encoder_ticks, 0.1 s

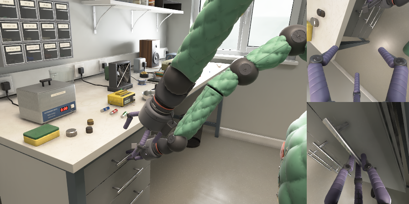R joints -13 73 48 33 36 -40 50, 735 50 23, 87 -1 -50, 50 0 87, 19. L joints 13 14 30 104 71 -8 53, 567 260 227, 52 -5 -85, -52 -81 -26, 102. Torso joints 178. Camera 229 801 559, 45 -84 -31, -88 -48 2
1900,2880,2591,2427,2453,1596,2621,19,2191,2209,2392,3229,2854,1961,2647,102,178

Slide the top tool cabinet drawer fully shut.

1902,2887,2585,2419,2443,1604,2625,44,2191,2212,2389,3229,2855,1961,2645,102,178
